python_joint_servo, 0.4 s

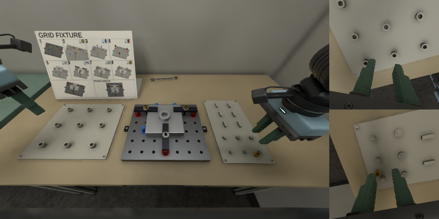R joints 148 67 -101 133 107 -93 -26, 372 -281 99, 0 1 -100, 100 1 0, 26. L joints 138 71 -82 114 106 -109 16, 425 365 159, 0 -1 -100, -51 -86 0, 29. Torso joints 341. Base. Head 0 48. Camera 214 0 384, 67 0 -74, 0 -100 0
right.servo_j([2.591, 1.173, -1.769, 2.317, 1.869, -1.619, -0.449])
right.gripper.move(0.026)
left.servo_j([2.409, 1.233, -1.429, 1.996, 1.842, -1.898, 0.286])
left.gripper.move(0.029)
torso.move(0.341)
base.move(0.000, 0.000, 0.000)
head.move(-0.002, 0.838)

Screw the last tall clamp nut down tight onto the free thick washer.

right.servo_j([2.521, 1.315, -1.790, 2.401, 1.770, -1.615, -0.919])
left.servo_j([2.407, 1.233, -1.431, 1.997, 1.841, -1.896, 0.285])
head.move(-0.005, 0.837)
